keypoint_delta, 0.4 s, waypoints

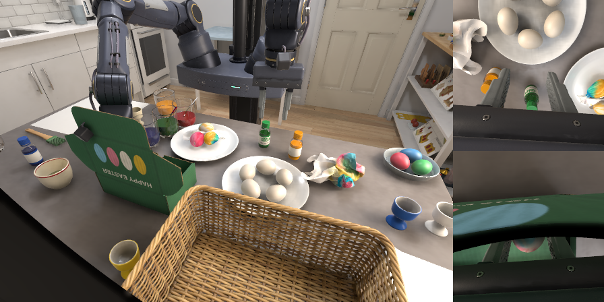R -273 412 457, -8 98 -20, -92 0 38, 43. L 117 272 533, -1 100 -7, -98 1 21, 47. Base. Camera 454, 0 59 81, 100 1 0

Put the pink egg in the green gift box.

R499517496514499495486499505 L469502511499500505498500501 B500500499
